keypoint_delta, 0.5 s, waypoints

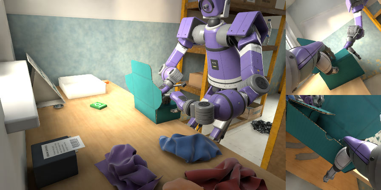R 93 414 977, -17 98 -10, -80 -19 -56, 96, tips 15 -17 121, 21 110 122, 4 112 123, -13 111 119. L 138 330 803, -37 67 64, 34 74 -58, 31, tips 15 -24 124, 21 -71 125, 4 -69 125, -13 -70 122. Base. Camera 1155, 1 33 94, 100 -2 0

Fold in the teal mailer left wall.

R496510499512495508510507506t500500500i500500500m501483503r500500501 L481485532524527453520552462t500500500i500502500m500499501 B500500500
